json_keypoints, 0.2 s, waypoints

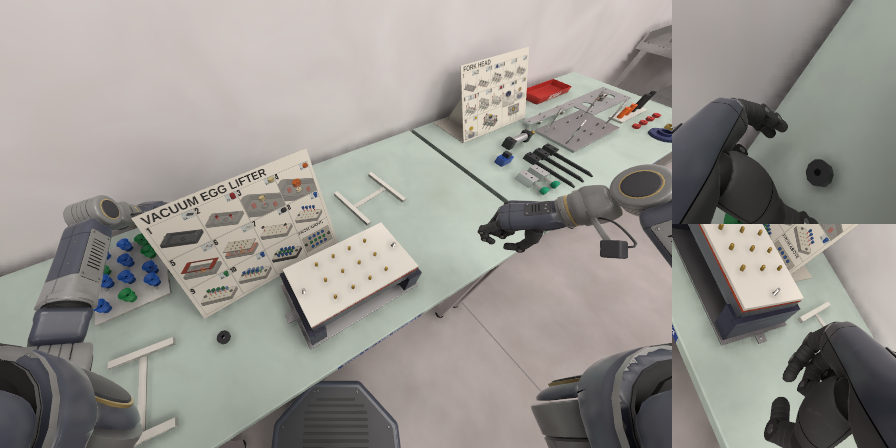R 420 -362 193, 1 0 -100, 42 91 1, 7, tips 17 31 107, 18 63 108, 7 43 74, -10 40 66, -21 39 59. L 562 494 65, 0 0 -100, -100 -8 0, 90, tips 15 5 124, 24 -98 125, 6 -102 125, -10 -40 66, -22 -39 60. Base. Head 0 52. Camera 108 0 675, 61 0 -79, 0 -100 0
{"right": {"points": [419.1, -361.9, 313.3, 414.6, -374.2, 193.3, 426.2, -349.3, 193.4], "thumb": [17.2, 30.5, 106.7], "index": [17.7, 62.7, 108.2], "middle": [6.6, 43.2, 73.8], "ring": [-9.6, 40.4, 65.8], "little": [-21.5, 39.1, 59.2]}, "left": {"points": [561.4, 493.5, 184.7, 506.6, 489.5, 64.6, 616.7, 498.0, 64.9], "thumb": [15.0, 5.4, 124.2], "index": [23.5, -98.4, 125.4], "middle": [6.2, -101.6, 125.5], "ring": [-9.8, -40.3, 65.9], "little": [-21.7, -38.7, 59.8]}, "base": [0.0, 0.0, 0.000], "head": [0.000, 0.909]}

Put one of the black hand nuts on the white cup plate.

{"right": {"points": [419.3, -361.8, 313.3, 414.3, -374.3, 193.3, 426.5, -349.1, 193.4], "thumb": [17.3, 30.4, 106.7], "index": [17.7, 62.9, 107.9], "middle": [6.6, 43.4, 73.3], "ring": [-9.7, 40.4, 65.6], "little": [-21.4, 39.3, 59.4]}, "left": {"points": [562.5, 489.4, 174.7, 526.2, 489.7, 54.7, 598.9, 489.4, 54.7], "thumb": [15.0, -13.0, 124.7], "index": [23.5, -80.8, 125.3], "middle": [6.1, -81.2, 125.5], "ring": [-9.8, -40.3, 66.0], "little": [-21.5, -38.6, 59.8]}, "base": [0.0, -0.1, -0.001], "head": [-0.001, 0.907]}
